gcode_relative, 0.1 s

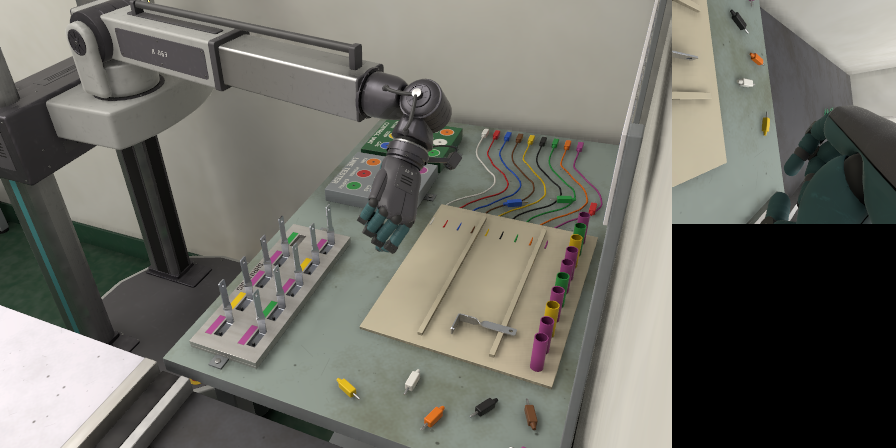R 771 -263 922, -48 -28 -83, 49 -87 1, 5, tips 18 31 104, 18 65 105, 6 36 87, -8 32 78, -18 32 70. Base. Camera 1111 -971 1517, -41 71 -57, 89 45 -7

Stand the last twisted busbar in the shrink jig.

G91 G1 X0.4 Y0.0 Z-0.3 A0.0 B0.0 C0.0 S4.3
M100 (base) 26.2 0.8 0.0
